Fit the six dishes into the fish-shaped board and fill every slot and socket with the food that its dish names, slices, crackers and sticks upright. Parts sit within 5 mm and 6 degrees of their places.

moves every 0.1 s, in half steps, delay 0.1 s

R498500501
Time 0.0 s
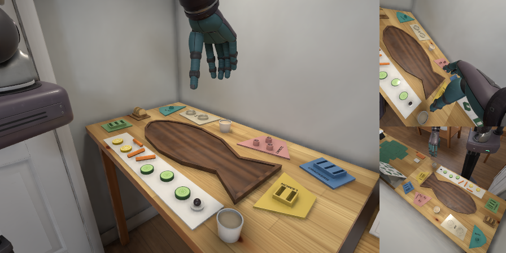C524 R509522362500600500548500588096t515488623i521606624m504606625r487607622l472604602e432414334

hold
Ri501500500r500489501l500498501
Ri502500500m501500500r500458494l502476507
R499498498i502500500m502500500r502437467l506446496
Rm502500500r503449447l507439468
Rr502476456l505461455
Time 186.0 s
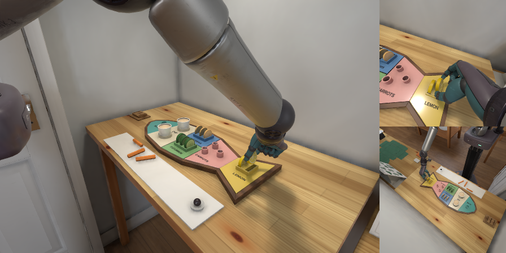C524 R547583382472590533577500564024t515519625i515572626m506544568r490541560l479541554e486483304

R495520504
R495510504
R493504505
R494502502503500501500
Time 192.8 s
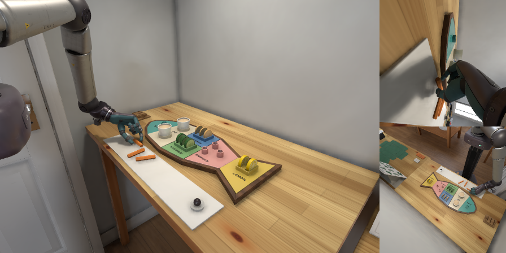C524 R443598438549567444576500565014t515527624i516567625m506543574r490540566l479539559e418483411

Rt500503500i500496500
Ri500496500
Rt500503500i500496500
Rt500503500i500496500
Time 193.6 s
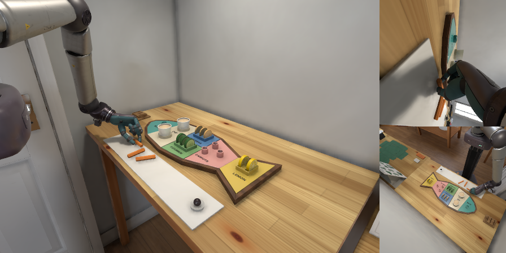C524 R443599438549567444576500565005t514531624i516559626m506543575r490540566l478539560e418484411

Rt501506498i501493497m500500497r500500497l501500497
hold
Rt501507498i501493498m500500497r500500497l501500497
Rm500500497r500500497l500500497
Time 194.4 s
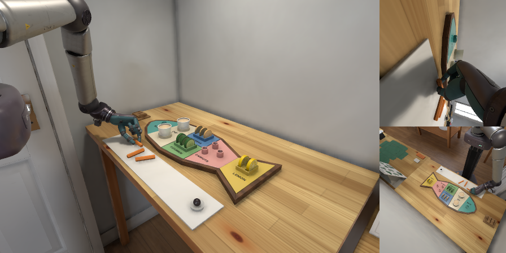C524 R443599438549567444576500565003t514532624i516558625m506544569r490540561l479539555e418484411

R499476498m500500497r500501498
R501456497l500501499
R503430497501500502500
R507404495503500503500m500501499r499502499
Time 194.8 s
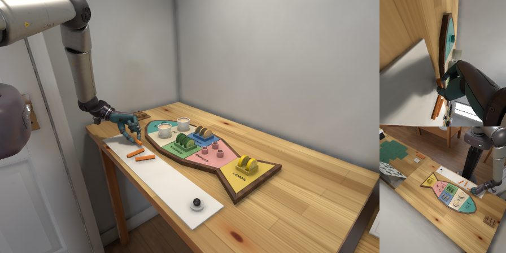C524 R443596438549567444576500565003t515532624i516558625m506544566r490541558l478540553e419481411

R523394492509498507500
R553402483519496517500
R587424475528494526500
R612452468537492533500
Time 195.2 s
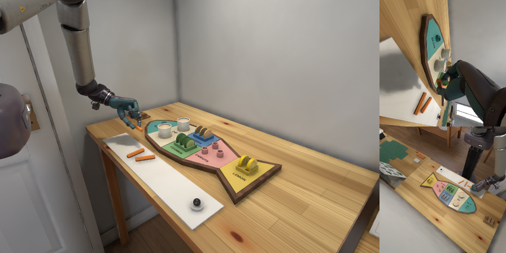C524 R447580438546572448575500566004t515532624i516558625m507545565r490542557l478541552e424464405

R623474464541490538500
R626486461542490540500
R628488460541490543500
R628490460542488545500
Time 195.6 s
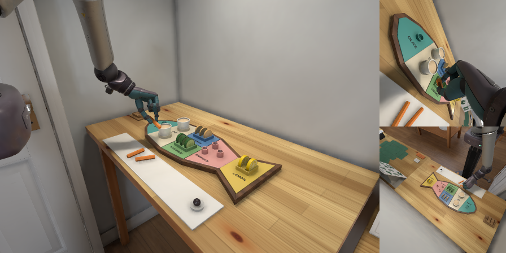C524 R467574433531590469571500570004t515532624i516558625m507545565r490542557l478541552e441448388

R628492460542488545500
R631494462542488545500
R631494462540490545500
R633494463540490545500
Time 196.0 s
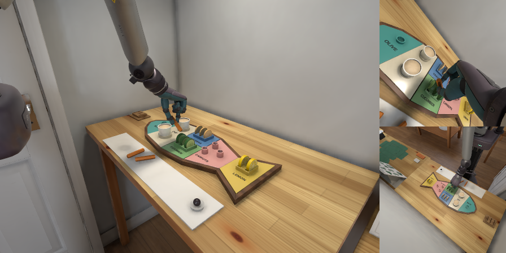C524 R488573428507600493566500575004t515532624i516558625m507545565r490542557l478541552e460444366

R631492463538490546500
R625494468536490542500
R609498472532492537500e559584421
R586506480526494531500
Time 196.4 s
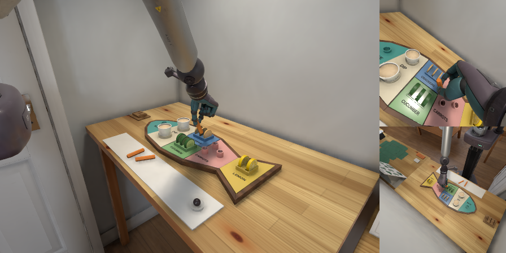C524 R509572423480597514561501579004t515532624i516558625m507545565r490542557l478541552e478455341

R560516485519496523500
R537528491512496515500
R519530493
hold
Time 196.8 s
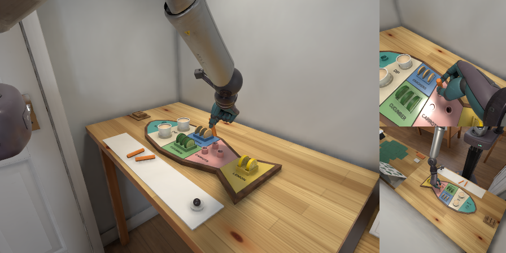C524 R521575420464590525559501581004t515532624i516558625m507545565r490542557l478541552e485467335

R502508499502500499500
R498500501
hold
R497498499
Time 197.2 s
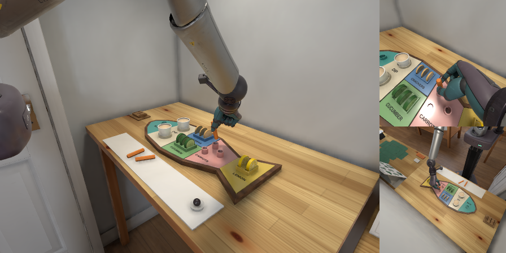C524 R523577420463589526558500581004t515532624i516558625m507545565r490542557l478541552e486471335

hold
hold
R498498501
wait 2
R497498499
hold
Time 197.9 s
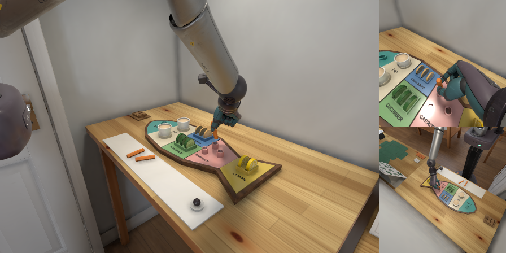C524 R522577420463589526558500581004t515532624i516558625m507545565r490542557l478541552e486471335

hold
R497510499
R497522497503500501500
R495528498
R496522499
R492514503
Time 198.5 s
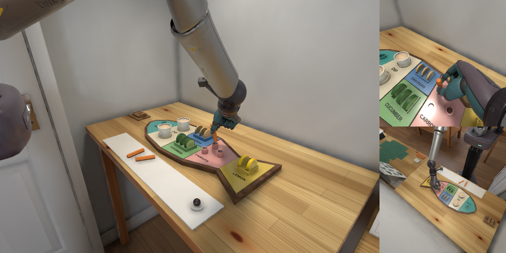C524 R522580420463589527558500581004t515532624i516558625m507545565r490542557l478541552e487474334

R493508505503500501500
R500504500508500510500
R508504493516500522500
R516508486522500530500
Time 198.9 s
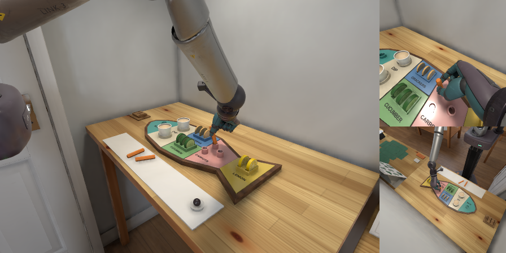C524 R522582421461588528558499581004t515532624i516558625m507545565r490542557l478541552e487476334

R517510483522500532500
R512514487517500524500
R506516494
R499516498504500505500
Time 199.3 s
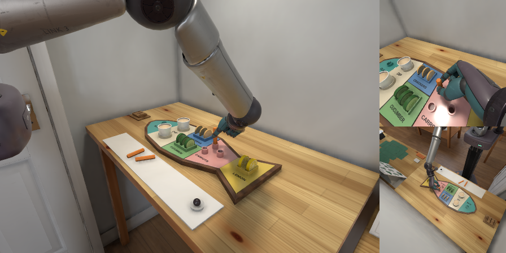C524 R524584419447576538558500581004t515532624i516558625m507545565r490542557l478541552e490487331

R497514499
hold
hold
hold
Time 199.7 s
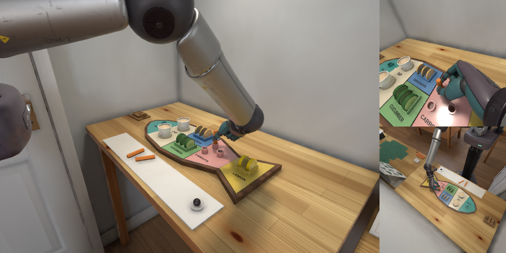C524 R524586419445574539558500581004t515532624i516558625m507545565r490542557l478541552e490491331

hold
Rt500504499i501497499
R499496498t499500500i500499500
R499494498t500498500i500502500
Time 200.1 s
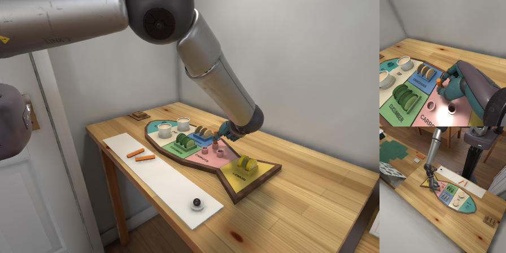C524 R524586419445574539558500581004t515532624i516558625m507545565r490542557l478541552e490491331

R499492498t500496500i499504500
R497488499t500490500i499513500m500500502r500500502l500500502
R497480499t500497500i499505500m500499505
R494458500499500498500t501496500i500507500m500500504r501497504l501497503
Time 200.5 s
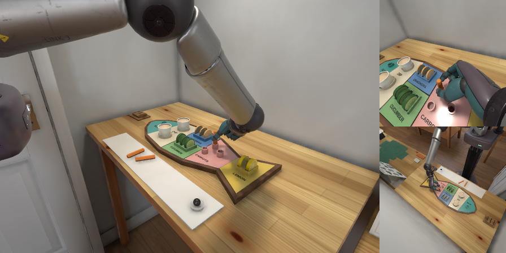C524 R524585418445574539558500581015t514525624i515566625m507545566r490542558l478541553e490490331

R487436498498496494500m500499506r500498504l501498503
R465428498489488483500m500499505r500500502l500500503
R440436492480480469500r500500502l500501503
R414456491473472454500r500500502l500500502
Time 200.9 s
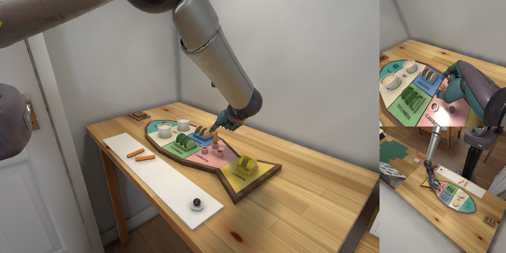C524 R521575418449578535555499583018t515524624i515570625m507543573r490541562l478540557e489480329

R395476487470466445500
R386488486471462438500m500501501r500500502l501500501
R384494484472460434500r500500502l501500501
R381496483478460432500
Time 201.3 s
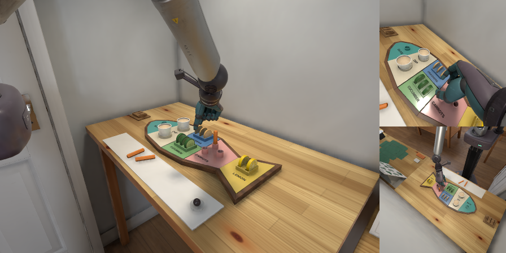C524 R505572415474596512537499593018t515524624i515570625m507543574r490540565l479539559e482460330

R381498481479460431500
R380500479486460431500
R380500479490462429500
R381502477494462430500e499500532
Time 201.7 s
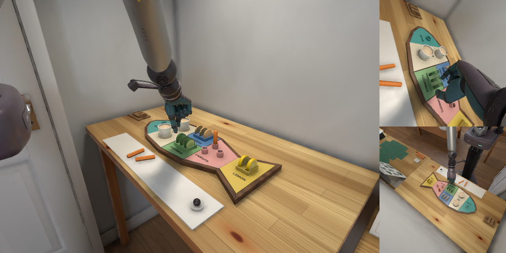C524 R486572411514599499513499599018t515524624i515570625m507544574r490540566l479539560e476450332

R383502476498462429500e506518553
R391504475502464434500e514540567
R401506478506466439500e516558581
R419512480507472449500e519574582
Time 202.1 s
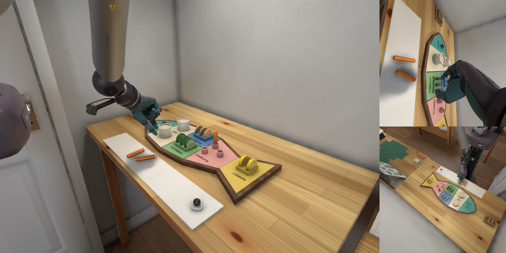C524 R467572408553585505490500600018t515524624i515570625m507544574r490540566l479539560e477452340

R435524485507478459500e520588578
R455536488504486471500e519592565
R469546492504490482500
R483552493502494489500
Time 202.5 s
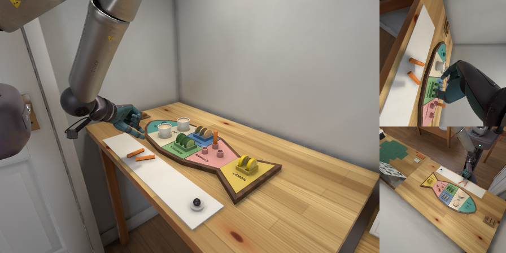C524 R457576406569570516477500597018t515524624i515570625m507544574r490540566l479539560e480466353

R490554495
R497554497
R499550498
R499534498
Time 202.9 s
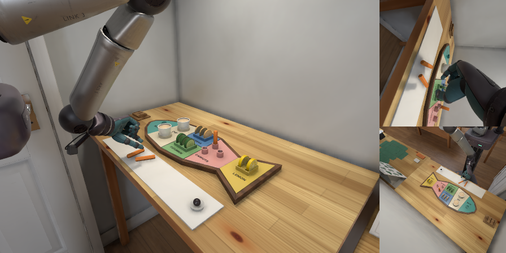C524 R456586406572567518475500597018t515524624i515570625m507544574r490540566l479539560e482479359

R499516496
R499504498502500499500
hold
hold
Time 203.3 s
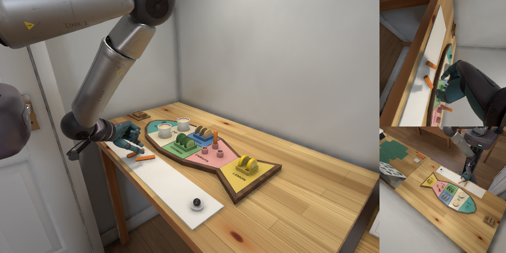C524 R456589406572567518475500597018t515524624i515570625m507544574r490540566l479539560e482483360

R499518498e504522499
R501538496499500498500e505542502
R501548496
R501544497t500503501i500497500
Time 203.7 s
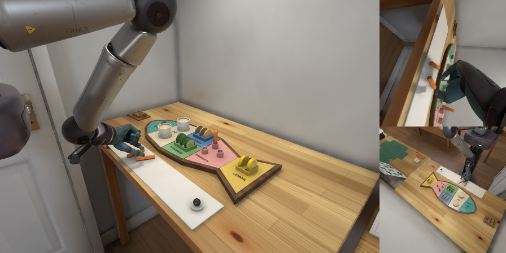C524 R456593406572567518476500597018t515524624i515570625m507544574r490540566l479539560e483487360

R499532498t500503500i500496499m500500499l500500499
R499520498t500503500i500496500m499500500l500499500
R499510498t500505500i500496500l500499500
Rl500500501
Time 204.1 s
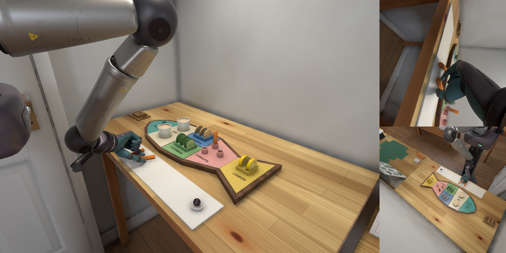C524 R456599406572567518475500597013t516527624i516567625m506544574r490540566l479539559e483493362

Rt500504500i500496500
Rt500504500i500495500
Rt500504500i500495500
Rt500504500i500494500
